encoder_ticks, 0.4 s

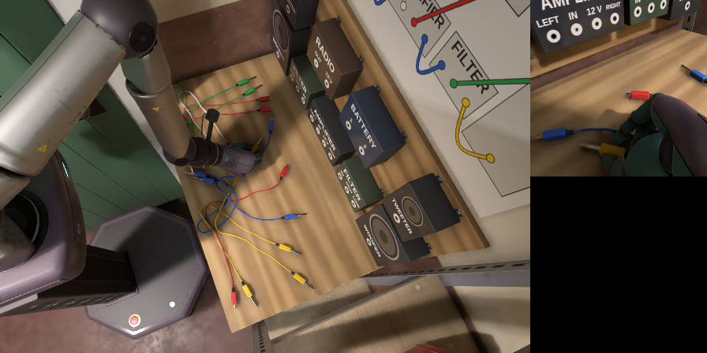R joints -27 78 -7 107 33 -52 65, 544 99 14, 53 37 -76, 58 -82 0, 6, tips 16 32 125, 15 62 126, 7 44 74, -10 40 66, -21 40 60. Torso joints 839. Base. Camera 404 -233 892, 15 27 -95, 92 -38 4
1737,2932,1966,3263,2424,1458,2788,6,16,32,125,15,62,126,7,44,74,-10,40,66,-21,40,60,839,0,0,2048

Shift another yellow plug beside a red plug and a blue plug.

1737,2933,1966,3262,2424,1459,2788,0,15,39,124,17,52,125,7,44,73,-10,40,66,-21,40,60,839,0,0,2048
